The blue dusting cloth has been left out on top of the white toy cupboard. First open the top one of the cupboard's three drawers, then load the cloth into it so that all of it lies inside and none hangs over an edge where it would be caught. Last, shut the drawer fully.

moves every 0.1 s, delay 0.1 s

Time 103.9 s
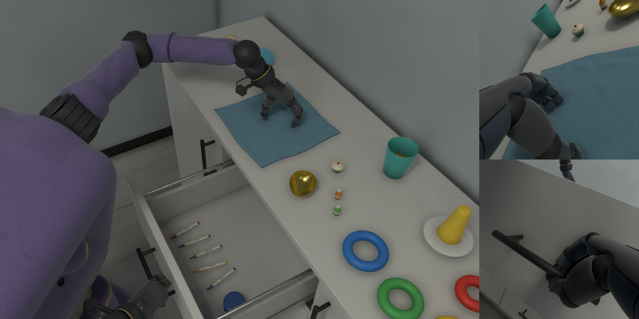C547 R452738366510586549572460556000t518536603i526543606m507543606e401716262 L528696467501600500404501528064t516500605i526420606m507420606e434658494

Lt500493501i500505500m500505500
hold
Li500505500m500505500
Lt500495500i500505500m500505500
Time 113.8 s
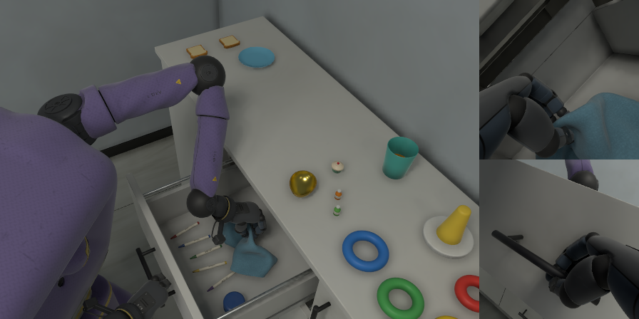C547 R452738366510586549572460556000t518536602i526543606m507543606e401716262 L508740405514599504406515470000t516479605i526463605m507463605e480649453

L500501500500500499500
hold
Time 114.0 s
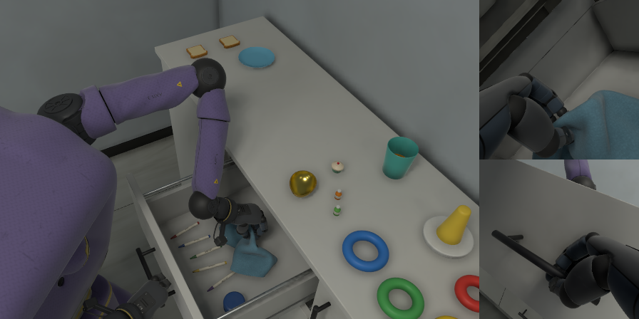C547 R452738366510586549572460556000t518536602i526543606m507543606e401716262 L509741405515599504406515470000t516479605i526463605m507463605e480650452

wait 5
L500498500
hold
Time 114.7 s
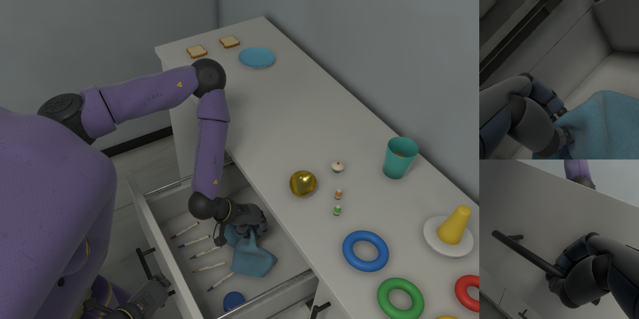C547 R452738366510586549572460556000t518536602i526543606m507543606e401716262 L509741405515599504406516470000t516479605i526463605m507463605e480650452

L499498500
hold
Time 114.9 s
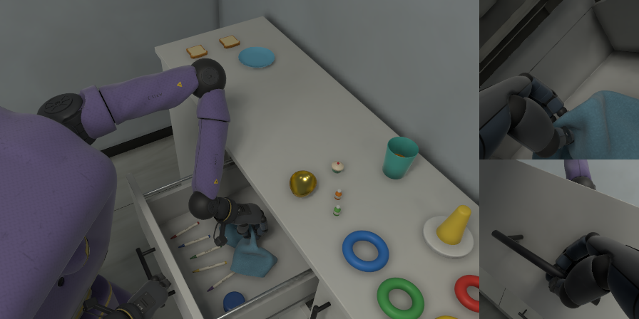C547 R452738366510586549572460556000t518536602i526543606m507543606e401716262 L509741405515599504406516470000t516479605i526463605m507463605e480650452

L499497500t504470489i500514490m500505496
L499496500t502487497i500495499m500489502
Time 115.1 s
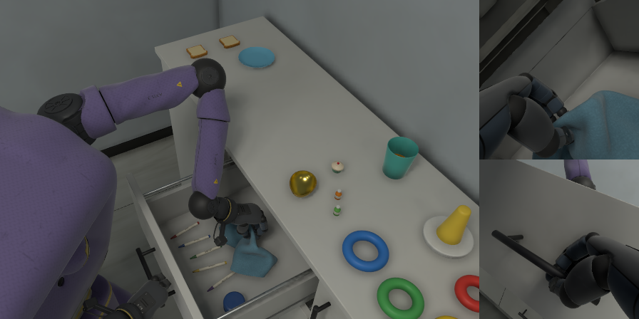C547 R452738366510586549572460556000t518536602i526543606m507543606e401716262 L509741405515599504406516470000t516479605i526463605m507463605e480650452

L498495499t501507501i500476502m500471503
L498495499t501515501i500468502m500468502
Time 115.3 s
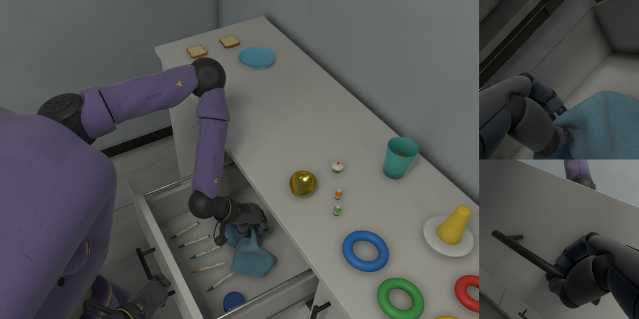C547 R452738366510586549572460556000t518536602i526543606m507543606e401716262 L509741405515599504406516470003t516476605i526458606m507458606e480650452

L498495499t500520501i500472500m500473500
L498494499t500512500i500485499
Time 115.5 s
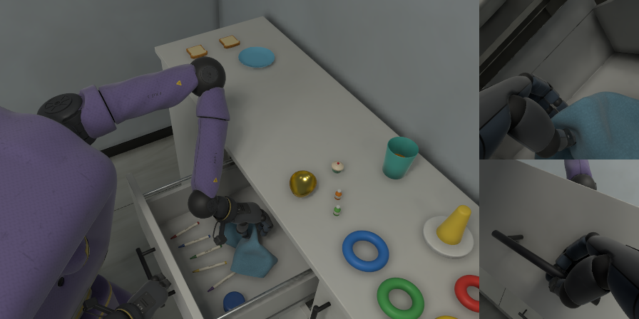C547 R452738366510586549572460556000t518536602i526543606m507543606e401716262 L509740405515599504406516470034t517485606i526436608m507436608e480649452

L497492499i500495499m500495499
L495489498t500501500
